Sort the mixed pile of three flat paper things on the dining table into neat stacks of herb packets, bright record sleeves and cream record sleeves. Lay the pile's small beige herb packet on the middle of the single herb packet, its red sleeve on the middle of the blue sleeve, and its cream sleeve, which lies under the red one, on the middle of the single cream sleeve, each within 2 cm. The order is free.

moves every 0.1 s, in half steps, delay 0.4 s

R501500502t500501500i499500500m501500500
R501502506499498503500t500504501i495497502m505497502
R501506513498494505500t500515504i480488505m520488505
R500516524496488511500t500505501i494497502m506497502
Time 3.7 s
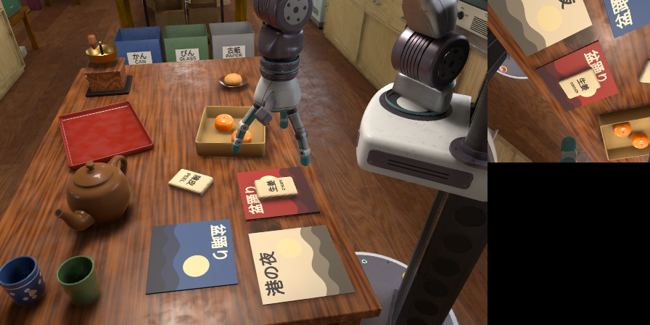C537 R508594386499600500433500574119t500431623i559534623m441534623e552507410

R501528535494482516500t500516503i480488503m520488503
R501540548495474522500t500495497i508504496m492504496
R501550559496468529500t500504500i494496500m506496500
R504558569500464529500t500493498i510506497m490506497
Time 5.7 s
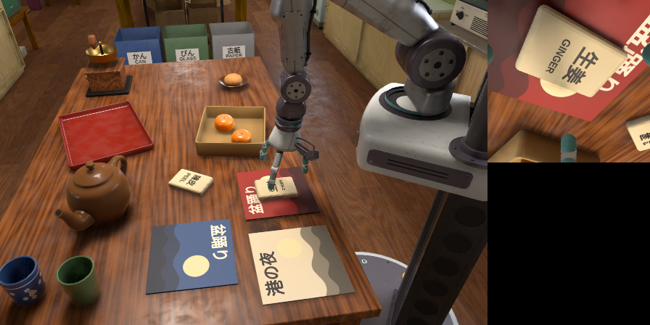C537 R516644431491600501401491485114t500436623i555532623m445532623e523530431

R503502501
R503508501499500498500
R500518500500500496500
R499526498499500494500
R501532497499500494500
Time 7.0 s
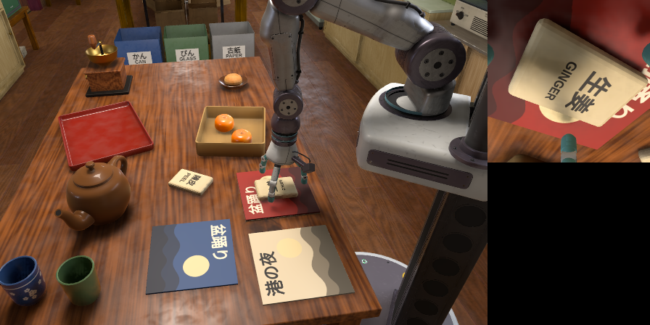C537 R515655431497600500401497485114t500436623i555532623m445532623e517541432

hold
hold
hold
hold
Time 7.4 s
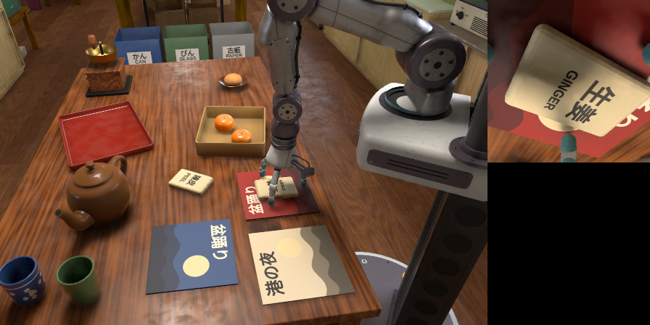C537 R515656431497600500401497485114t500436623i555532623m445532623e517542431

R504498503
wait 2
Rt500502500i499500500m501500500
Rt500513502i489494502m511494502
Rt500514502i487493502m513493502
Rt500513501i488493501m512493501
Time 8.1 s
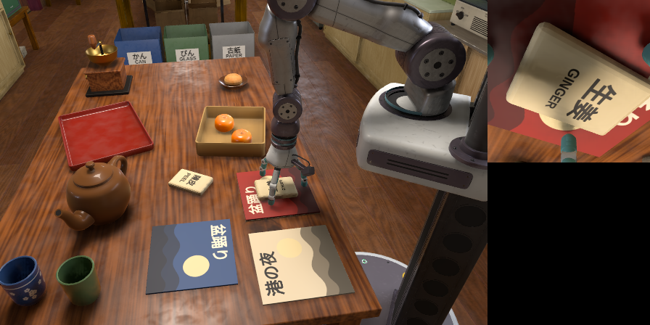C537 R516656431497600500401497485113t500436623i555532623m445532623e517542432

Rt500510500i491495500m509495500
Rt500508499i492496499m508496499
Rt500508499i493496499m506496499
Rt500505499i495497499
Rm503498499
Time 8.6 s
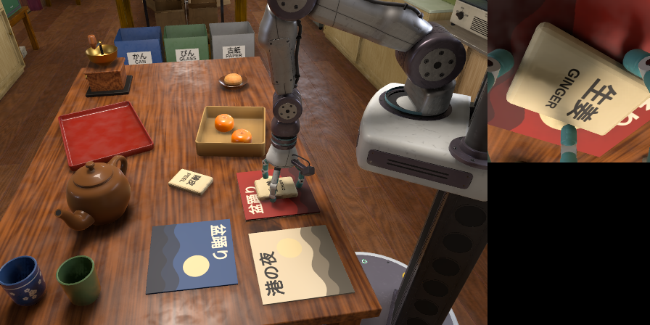C537 R516656431497600500401497485083t500452625i542524625m458524625e517542432

hold
hold
hold
R503490501
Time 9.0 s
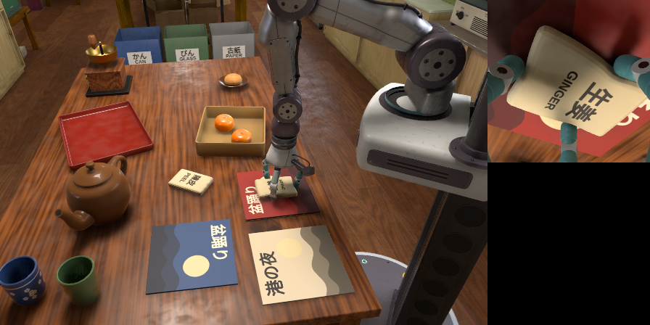C537 R516656431497600500401497485073t500457624i537522624m463522623e517542432

R503478501
R503460501
R502450499
R500454500
R501468502
R501482502
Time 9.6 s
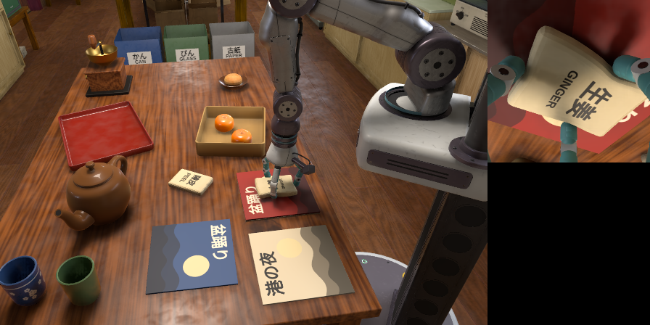C537 R516653431497600500401497485072t500458624i537521624m463521623e519538432

hold
hold
hold
R493498503501502506500
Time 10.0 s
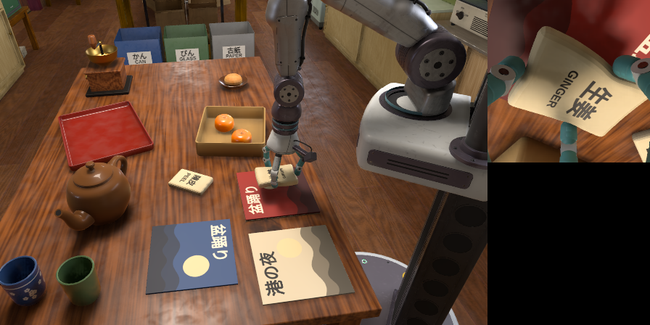C537 R516645431497600500401497485072t500458624i537521624m463521623e523531431

R478496506501506511500
R457492507500514520500
R438488509499520527500
R416488513497526532500
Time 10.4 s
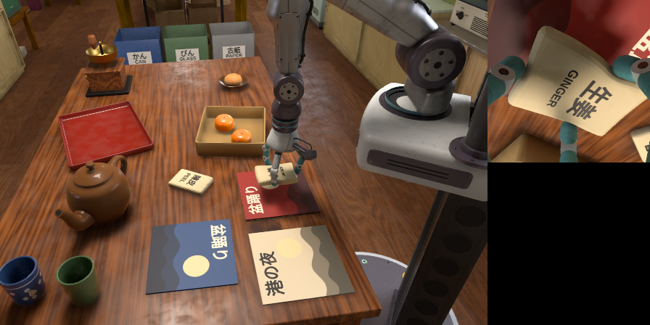C537 R515645431496600500401496486072t500458624i537521624m463521623e523531431

R399490516497530530500
R390494519493534523500
R386500521492534511500
R385508523489534496500
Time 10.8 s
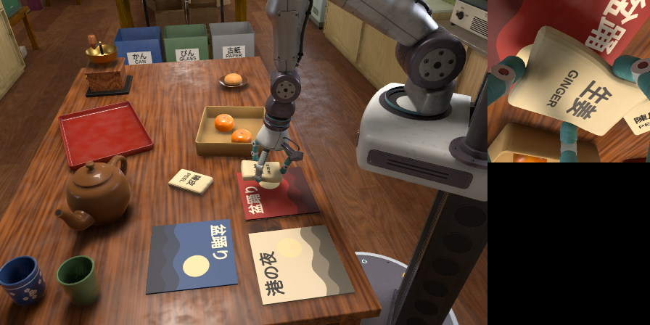C537 R502643432479598502402479499072t500458624i537521624m463521623e523530432

R388514524489534485500
R402520522491530480500
R420524518493524477500
R446530512494516478500
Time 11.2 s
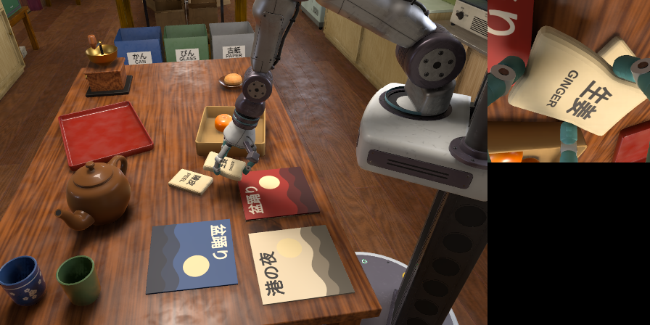C537 R479643436472596503407472523072t500458624i537521624m463521623e520537433

R468532508497508484500
R486530504499504487500
R496526502498502492500
R500518500498500496500
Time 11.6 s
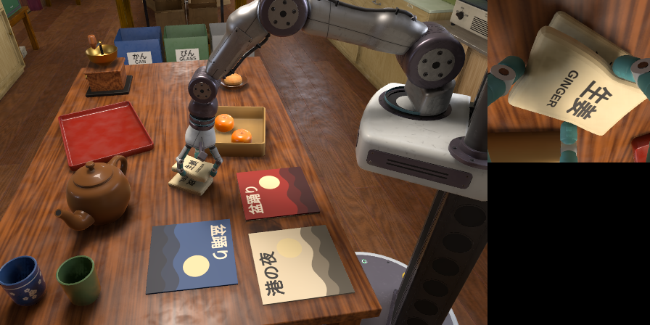C537 R462648439489599501409489541072t500458624i537521624m463521623e513555435

R503510501499500498500
R503504501
hold
hold
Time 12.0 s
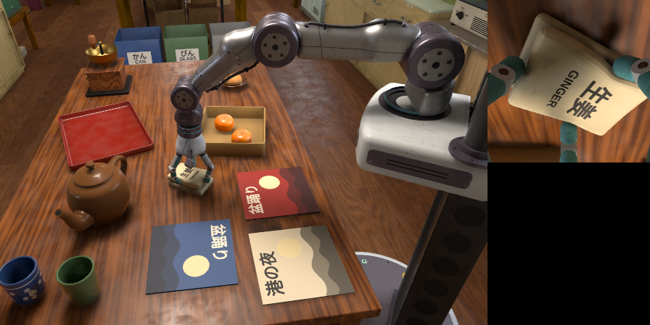C537 R460653439496600501409496542072t500458624i537521624m463521623e511566435

Rt500493500i505503500m495503500
Rt500483499i514508499m486508500
Rt500481498i516509498m484509499
Rt500491499i509505499m491505499
Rt500499500i502501500m498501500
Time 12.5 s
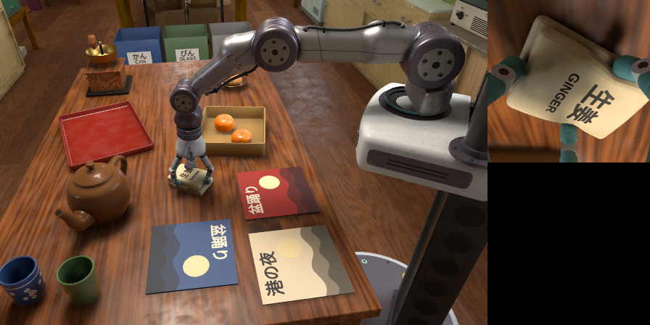C537 R460654439497600500410497542074t500457624i538522624m462522623e511567435

Rt500503501m502499500
hold
Ri499499500
hold
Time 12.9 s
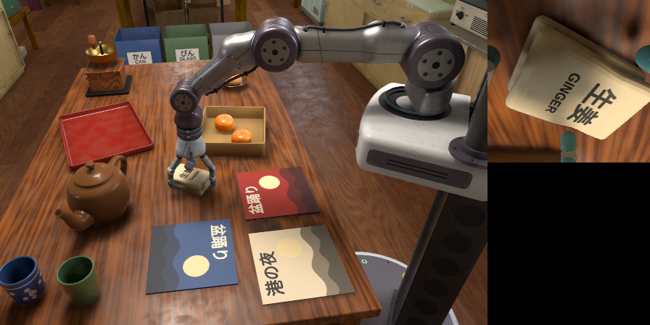C537 R460654439497600500409497542100t500443623i550529623m451528623e511567435

R503492501
R503482501
R501466502
R503454501
R503456501
R503468501
R502484499
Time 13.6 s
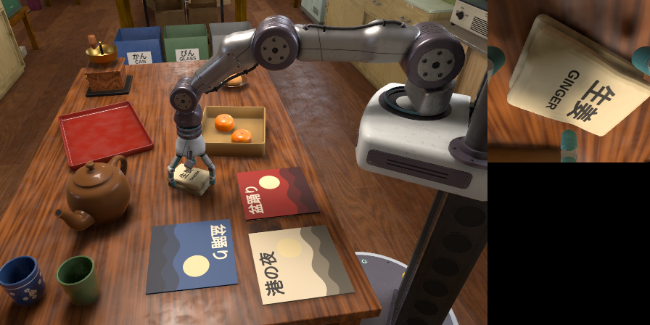C537 R460652440496600501410497542099t500443623i549528623m451528623e511565435

R503494501
R503498501
hold
R502498499500498500500t500494500i506503500m495503500
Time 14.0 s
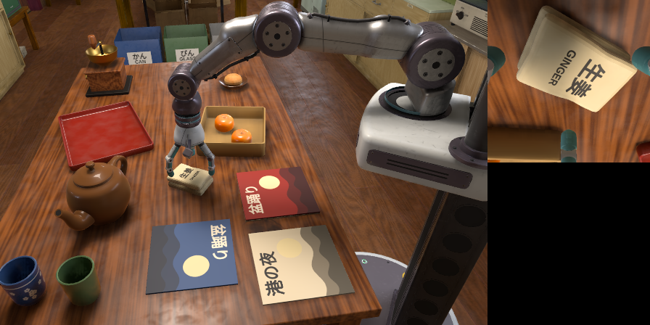C537 R460644440496600501410497542099t500443623i549528623m451528623e512559435

R505498497501492502500t500488500i511506500m489506500
R509498496502484504500
R514496493502472508500
R520496491502458510500
R526494485506444513500
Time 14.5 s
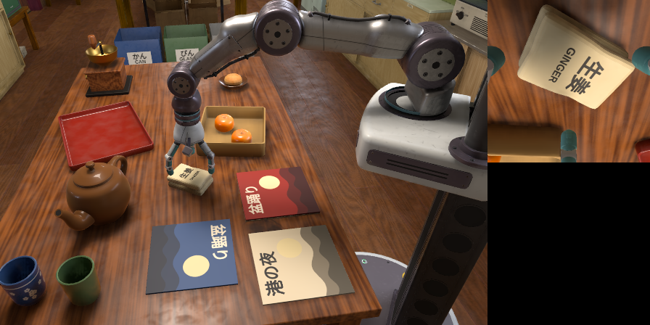C537 R460644439497600500409497541105t500440623i551530623m449529623e512559435

R530494484509436514500
R532496483509432515500
R532500483512430516500
R532502483515430517500
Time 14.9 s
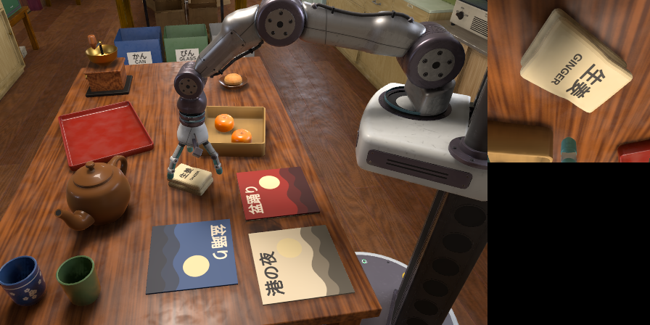C537 R463644438491600501402491519119t500431623i560534623m440534623e514551434

R533504485517430517500
R533506485518430516500
R533510485520432515500
R533512485522434514500
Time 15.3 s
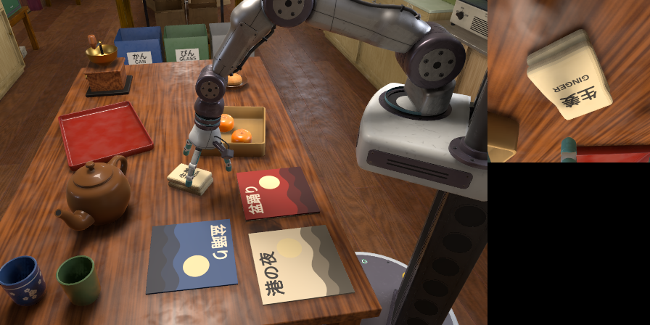C537 R468644434479598502407480470119t500431623i560534623m440534623e517542432

R532516487522438514500
R526520490519446513500
R521522492516458510500
R514524496510474506500
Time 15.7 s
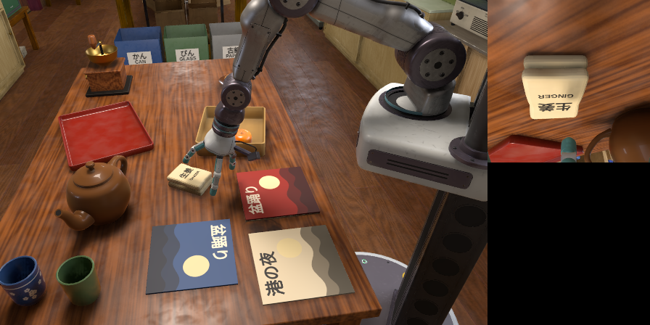C537 R475646430467594501435478428119t500431623i560534623m440534623e518540430

R508524498506486504500
R504520500
R504516503501498502500
R504510503
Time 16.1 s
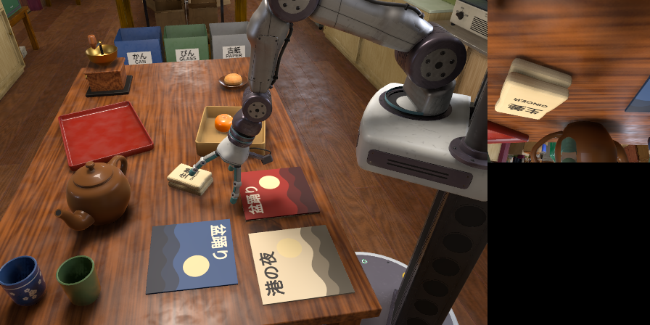C537 R479650428459591501465485407119t500431623i560534623m440534623e516543428

R501506502500500500500
R501502502
hold
hold
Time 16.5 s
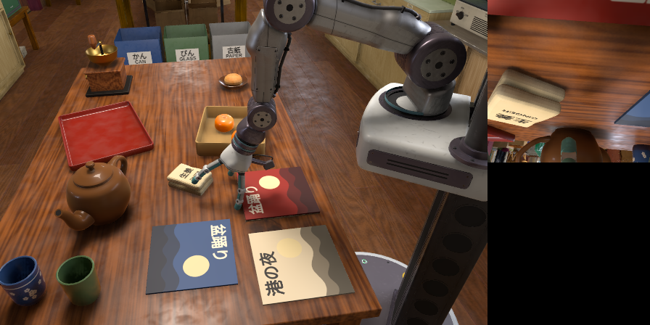C537 R480654428458591501470486406119t500431623i560534623m440534623e515547428

hold
R501500506
R501498506i501501500
R503494507
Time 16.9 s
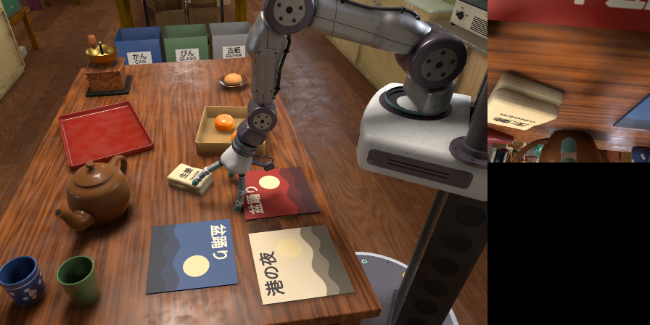C537 R480654427458591500470486406119t500431623i559534623m440534623e515547428

R507492510
R516492519500504500500
R525494526500506500500
R535496532500510500500
R539498537500510500500
R543498539500512500500
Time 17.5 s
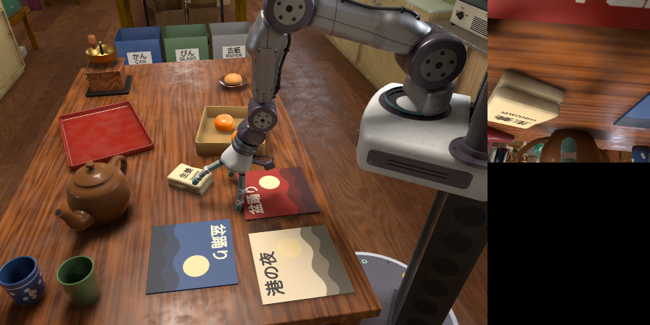C537 R480654428458591501469487406119t500431623i560535623m440534623e515545429

R543498539500512500500
R543498539500514500500
R543500539500514500500
R545500539500514500500
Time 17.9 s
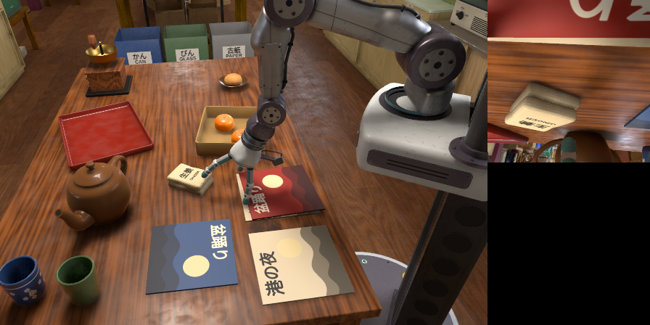C537 R487653434458591504463487408119t500431623i560535623m440534623e516544434

R545500539500514500500
R545498539500514500500
R545498539500514500500
R542500538500514500500
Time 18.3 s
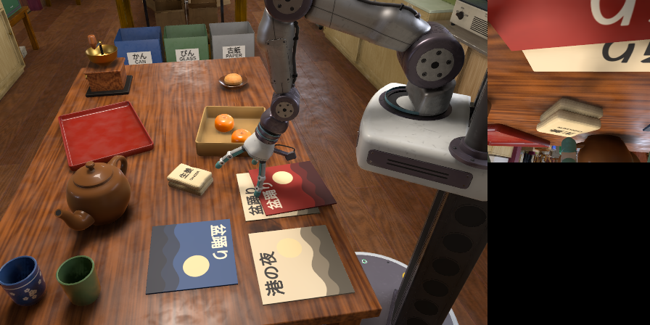C537 R495653442459591507455486412119t500431623i560535623m440534623e517544440

R539500535500514500500
R531500528500512500500
R525498519500508500500
hold
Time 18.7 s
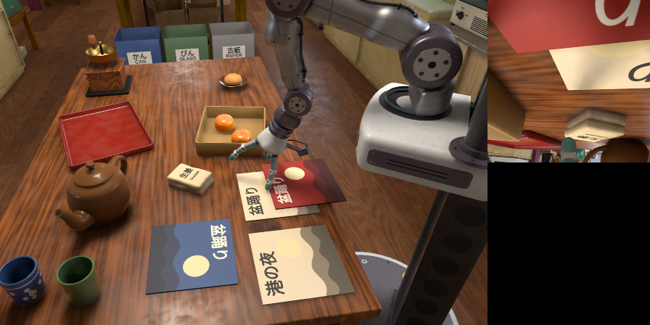C537 R504653449460591512446486417119t500431623i560535623m440534623e518545447

hold
R502500504
hold
hold
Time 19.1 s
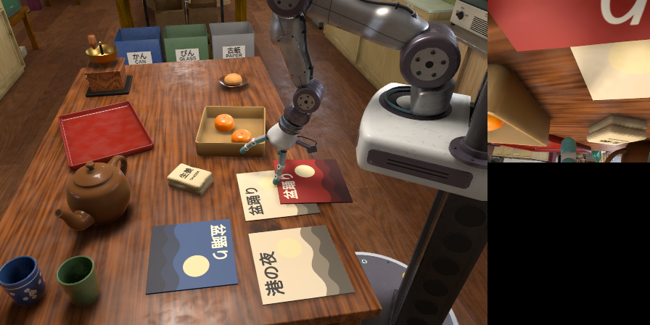C537 R510653454461591514440486421119t500431623i560535623m440534623e520546451

hold
R503494501499500498500t500511500i489494500m511494500
R504490503498502496500t500512500
R513484509497506493500t500511500m510494500
R525478519495512489500t500508499i492495499m509495499
R543476531491522486500t500506500i491495500m510494500
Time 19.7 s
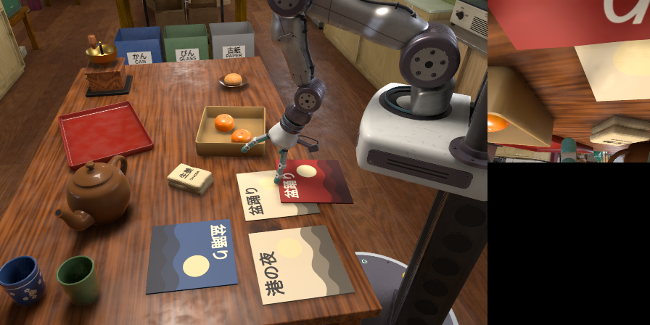C537 R510653454461591515440487421119t500432623i560534623m441534623e520545451

R555478538489528481500t500505500i490494500m510494500
R567482544484534476500t500505500i490494500m511494500
R573486543480536472500t500507500i490494500m510494500
R572492539478536468500t500508500i490494500m510494500
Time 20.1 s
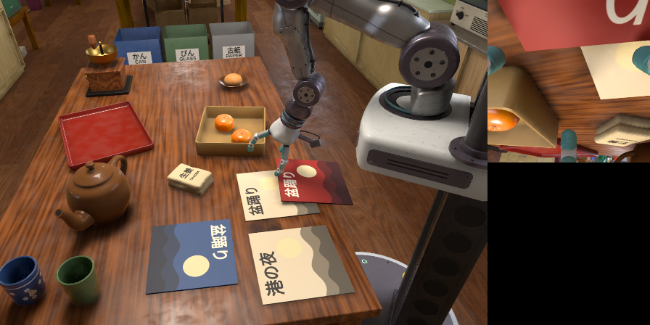C537 R513649456467593514435488425094t500446623i547527623m454526623e524539454

R566494533476532467500t500508500i490494500m504498500
R558498526472530464500t500508500i496497500m504498500
R551500520470528463500t500508500i496498500m504498500
R546502514468524464500t500502499i496498499m504498499
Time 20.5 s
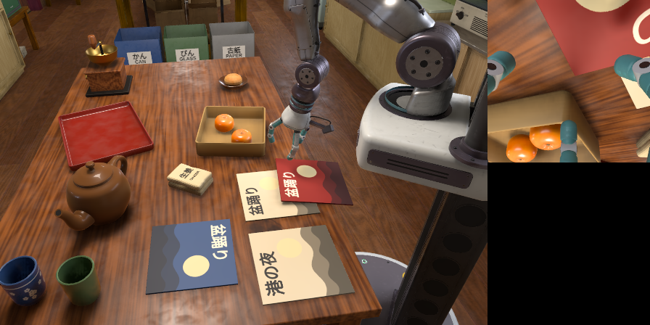C537 R527646464487599509417494444071t500453623i535520623m466519623e533532463

R542502509468522464500t500512497i482490494m517490495
R537504504465520463500t500505500i499499500m501499500
R535506504463520464500
R534506502463520464500t500500501
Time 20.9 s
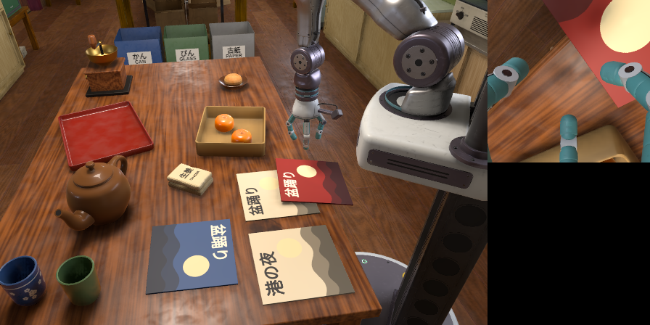C537 R539646469511599489407507463056t500463623i528516623m471517623e539534471

R534506502465518468500
R529506500469514472500t500501500
R523504498474512477500
R517502499481508483500
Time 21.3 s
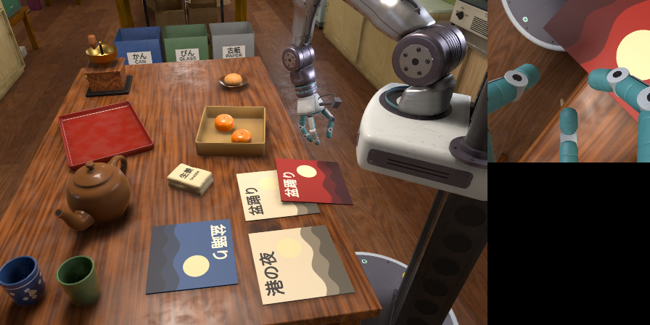C537 R547646470532587463406523473045t500468623i524514623m475514623e541544480

R511502499489506490500
R506502499496502495500
hold
hold
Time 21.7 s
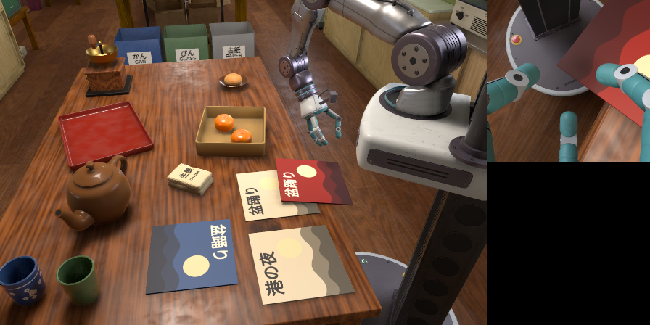C537 R553647470542570443409535476048t500469623i526515623m474515623e543555485

R500500500500500500500
hold
hold
R502504499497500499500
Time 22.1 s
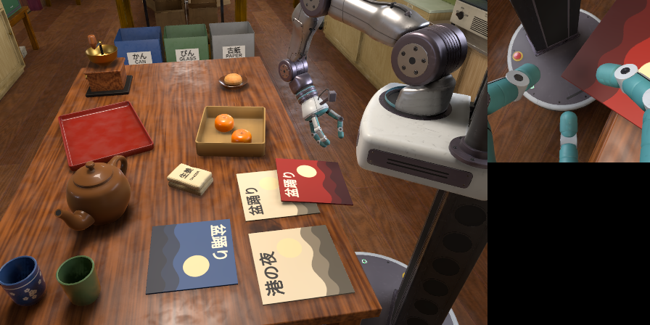C537 R554647470543567440410537477048t500469623i526515623m473515623e543557486

R502512499
R502526499495500498500
R502536499493500494500
R501542497490500494500
R501544497493500494500
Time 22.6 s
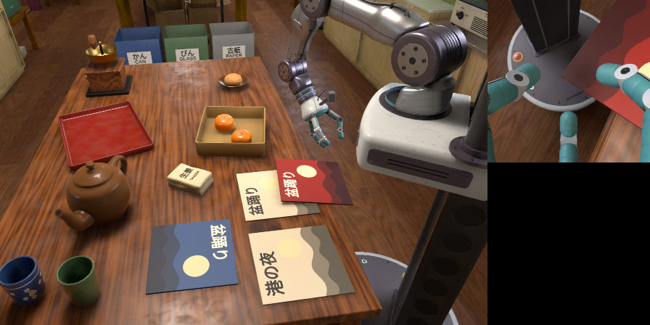C537 R554649470544566439410537476048t500469623i526515623m473515623e543559486

R502540495493498494500
R502532490494496496500
R501520484496494497500
R501508478499492498500
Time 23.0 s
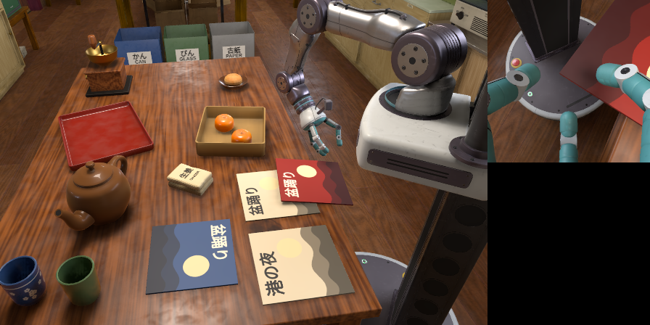C537 R554656469547560435412540474048t500469623i526515623m473515623e542570487

R501502475500492500500
R500500476501492502500
R500500482500494500500
R501498488500496500500
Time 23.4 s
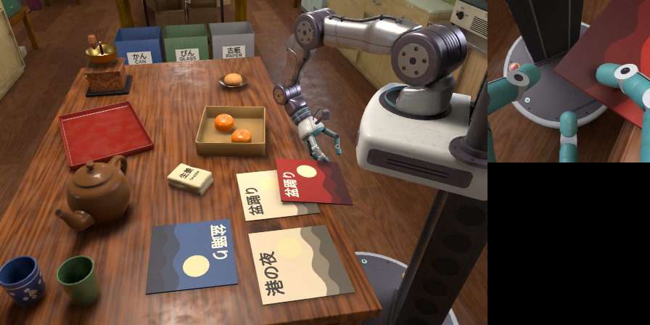C537 R554661466551557435414541469048t500469623i526515623m473515623e540576485

R502498495
hold
hold
Rt500505500i496497500m504498500
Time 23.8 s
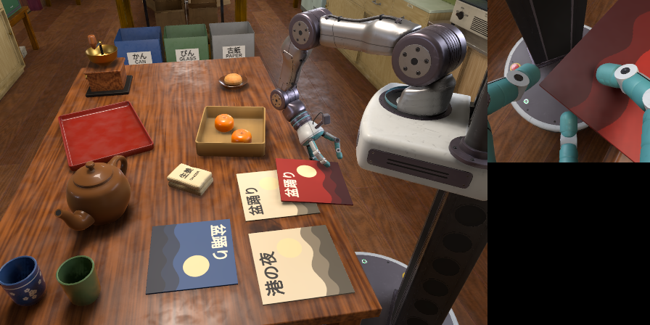C537 R554661462554557438416541465048t500469623i526515623m473515623e537575483

hold
Ri495497500m504498500
R502500499t500505500i495497500m504498500
Rt500505500i495497500m504498500
Ri495497500m504498500
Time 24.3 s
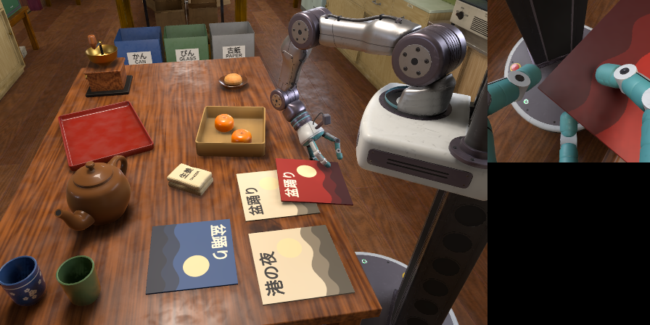C537 R554661462554557438416541465042t500473623i524514623m476514623e537575483

Rt500505500i495497500m504498500
Rt500504500i495497500m504498500
Rt500504500i495497500m504498500
Rt500505500i495497500m504498500
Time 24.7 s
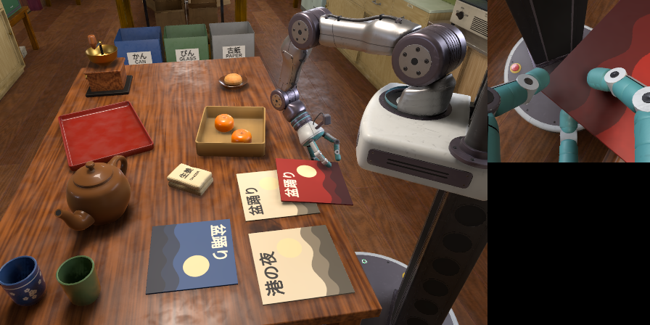C537 R554661462554557438416541465031t500478623i518511623m480512623e537575483

Ri495497500m504498500
Rt500505500i495497500m504498500
Rt500505500i495497500m504498500
Rt500505500i495497499m504498500
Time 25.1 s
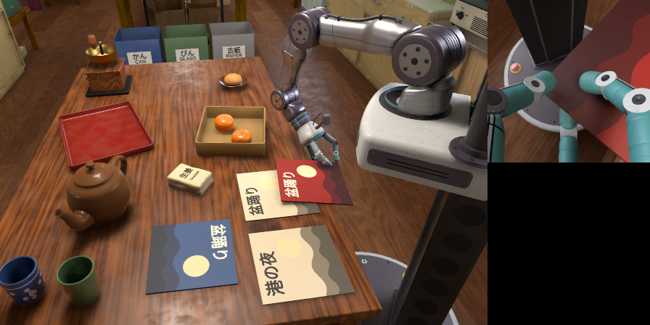C537 R554661462554557438416541465021t500483623i513508623m484509623e537575483

Rt500505500i494497499m501500500
Rt500505500i494497499
Rt500505500m500500499
Rt500505500
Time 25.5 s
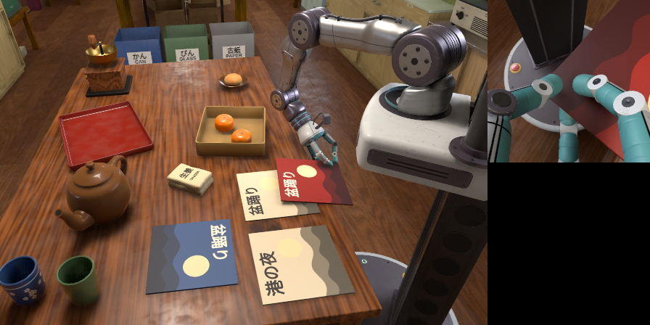C537 R554661462554557438416541465011t500489623i509505624m487508624e537575483

Rt500503498i495497497m506497497
Rt500504497i492496495m509495496
Rt500502498i494497497m507496498
R500494500498500501500t500503499i494497497
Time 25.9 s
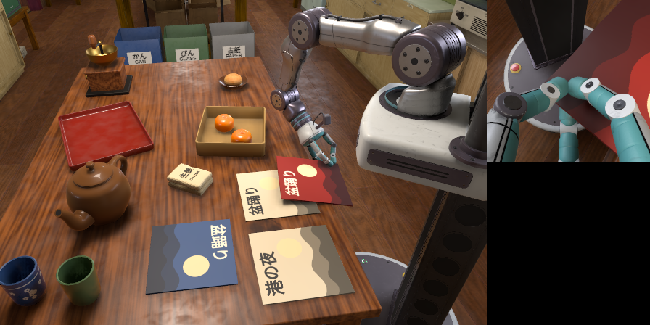C537 R554661462554557438416541465006t500494624i505503624m486508624e537575483

R502488499497500499500t500503499m505497498
R502478499496500497500
R503468496496500495500
R505460496493500494500
